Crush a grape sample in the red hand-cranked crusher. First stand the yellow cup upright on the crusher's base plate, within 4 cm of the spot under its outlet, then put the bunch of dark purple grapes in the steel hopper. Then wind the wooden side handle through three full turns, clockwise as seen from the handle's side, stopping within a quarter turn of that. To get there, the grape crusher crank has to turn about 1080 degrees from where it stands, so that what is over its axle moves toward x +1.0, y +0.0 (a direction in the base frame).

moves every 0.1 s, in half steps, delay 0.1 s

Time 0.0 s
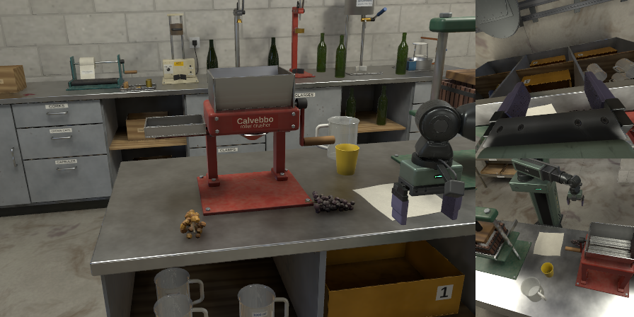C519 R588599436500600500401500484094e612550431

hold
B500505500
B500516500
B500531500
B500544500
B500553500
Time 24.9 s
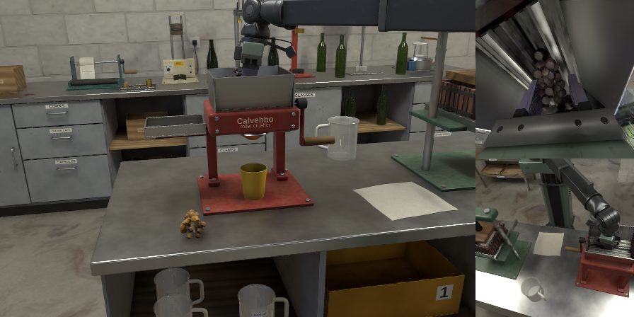C519 R505552537491599490495489401045e527504525

R501502508515494485500
R500500504510496493500
hold
hold
hold
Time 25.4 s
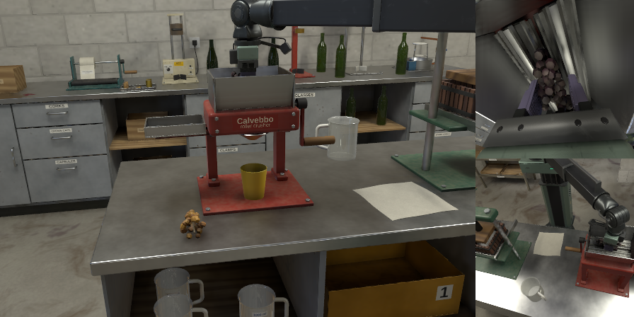C519 R505553538501600500498500400045e524504522

hold
R500500500500500500529
hold
hold
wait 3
R502500500500500502500
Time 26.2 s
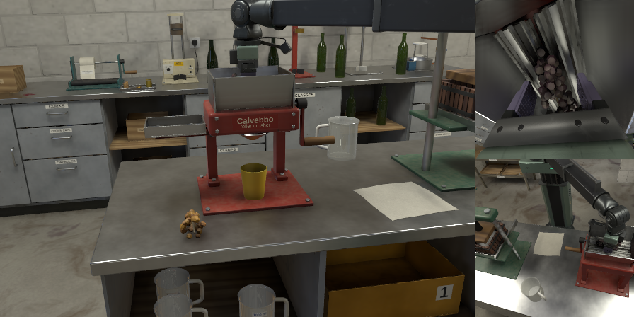C519 R505553538501600500498500400074e524504522

R508500501499494516500
R516496505498488532500
R524490506497484546500
R526480504497484552500
R524468504498488556500
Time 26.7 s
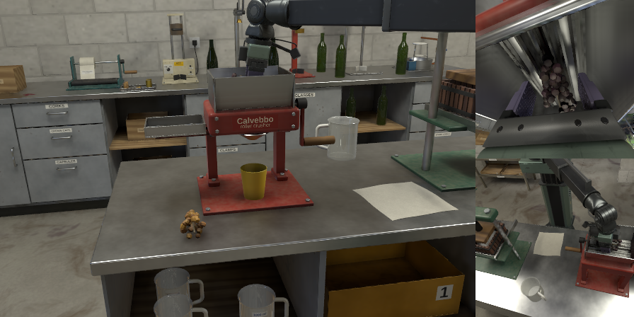C519 R509551539474597497508499400074e543504524

R524458504498492558500
R530448504498496560500
R540438505498500560500
R561434506496508556500
R582440503493512547500
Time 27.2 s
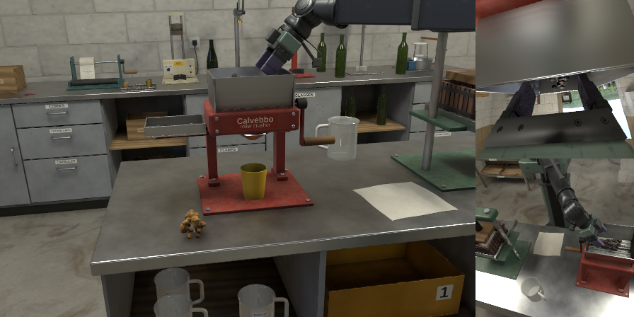C519 R516540540432573493512503401074e566504524

R600470500495506522500
R612502495498498498500
R612526495499494482500
R608536493502490472500
R592536494502490472500
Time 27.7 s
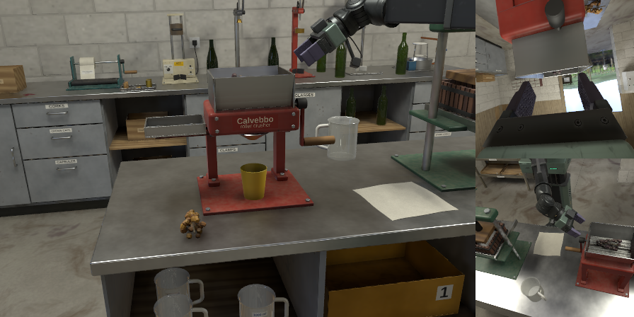C519 R546535540424565493510501400074e598504522

R572528495500490476500
R540518497
R514508501500498494500
hold
R500500500
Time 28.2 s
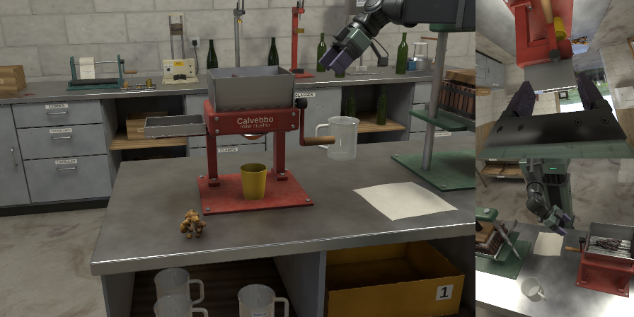C519 R559540539434574490515500401074e603504522

hold
R500506500
R500514500e500514500
R500524500e500524500
R500534500e500534500
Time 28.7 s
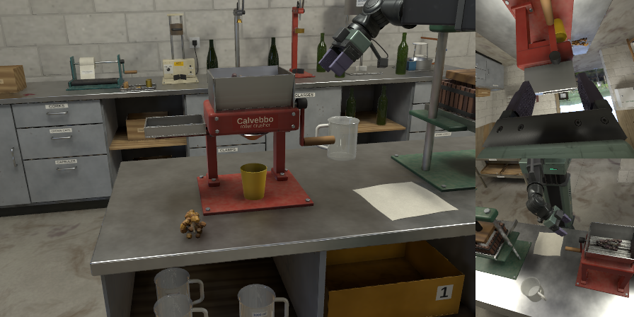C519 R559542539434575490516500401074e603505522

R500544500e498540500
R500550500e496544498
R500558500e494544498
R500556500e494544498
R500552500e498544500
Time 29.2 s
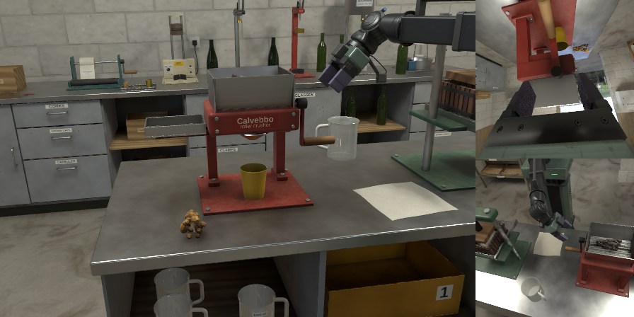C519 R559555539436576490516500401074e602519522

R500552500e498544500
R500552500e498544500
R500552500e500544500
R500552500e500544500
R500554500e498544500
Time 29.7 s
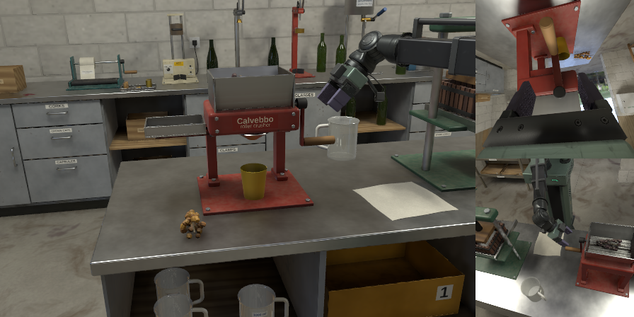C519 R559566539436576490516500401074e602529522

R500554500e498544500
R500552500e500544500
R500550500e500544500
R500552500e500544500
R502554500e500544500
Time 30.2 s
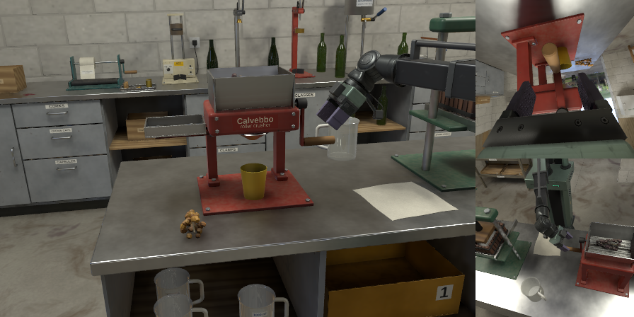C519 R559580539436576490516500401074e602544522

R500552500e500544500
R500552500e500544500
R500552500e500544500
R500552500e500544500
R500546500e502544500
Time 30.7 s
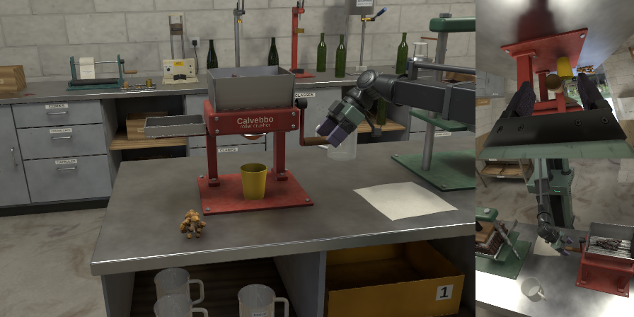C519 R559591539436576490516500401074e602554522

R500538500e504542500
R500526500e504530500
R500512500e500512500
hold
hold
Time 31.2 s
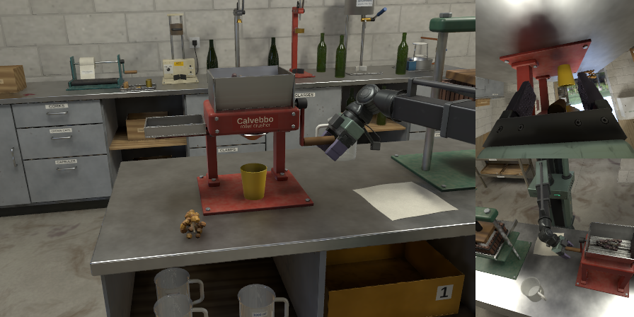C519 R559599539434575490516500401074e603563522

R500500500500500500460
R500500500500500500460
R500500500500500500460
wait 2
R500500500500500500460
R500500500500500500460
